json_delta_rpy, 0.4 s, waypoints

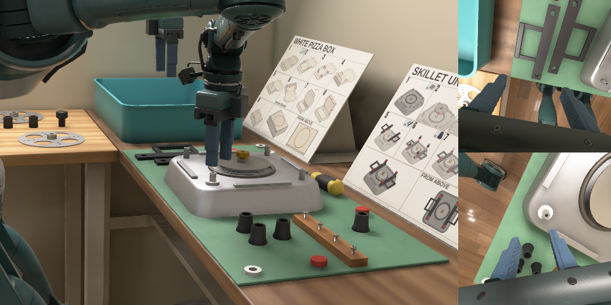R 380 -124 919, 0 0 -100, 74 67 1, 42. L 401 297 1012, 1 -1 -100, 0 -100 1, 80. Base. Camera -54 -1245 1241, 36 90 -25, 93 -36 6

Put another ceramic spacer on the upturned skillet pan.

{"right": {"position": {"x": -17.3, "y": -140.8, "z": 12.6}, "rotation": {"roll": -0.2, "pitch": -0.1, "yaw": -21.1}}, "left": {"position": {"x": -0.3, "y": -0.7, "z": 0.7}}, "base": {"forward": -0.2, "left": -0.2, "turn_left": 0.0}}
